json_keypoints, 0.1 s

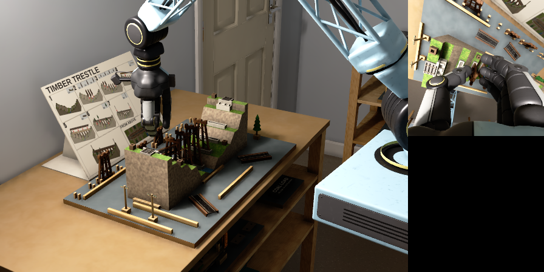R 728 103 198, 7 -11 -99, 52 -84 13, 18, tips 0 -22 176, 30 18 178, 0 19 178, -30 19 178. Base. Camera -278 1166 834, 56 -72 -42, -79 -61 -1
{"arm": {"points": [719.7, 116.1, 316.6, 718.3, 118.6, 195.1, 737.8, 86.8, 200.1], "thumb": [0.0, -21.6, 175.9], "index": [30.3, 18.5, 178.1], "middle": [0.0, 19.4, 178.0], "ring": [-30.3, 19.3, 178.3]}, "base": [0.0, 0.0, 0.000]}

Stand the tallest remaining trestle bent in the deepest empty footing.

{"arm": {"points": [735.9, 123.8, 311.7, 733.7, 127.2, 190.3, 758.0, 98.9, 194.9], "thumb": [0.0, -21.9, 175.6], "index": [30.3, 19.0, 177.5], "middle": [0.0, 19.6, 177.8], "ring": [-30.3, 19.2, 178.4]}}
